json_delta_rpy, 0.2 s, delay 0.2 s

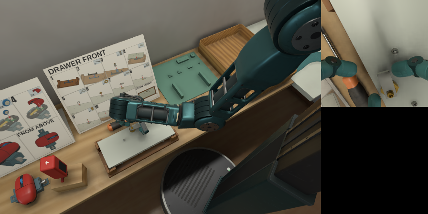R 391 103 62, 0 0 -100, -20 98 0, 51, tips 0 -34 138, 29 17 138, -29 17 139. Base. Camera 103 384 831, 28 -45 -85, -82 -57 3

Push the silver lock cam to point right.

{"arm": {"position": {"x": -1.3, "y": -1.0, "z": 24.2}, "rotation": {"roll": 0.2, "pitch": -0.5, "yaw": 3.6}}}
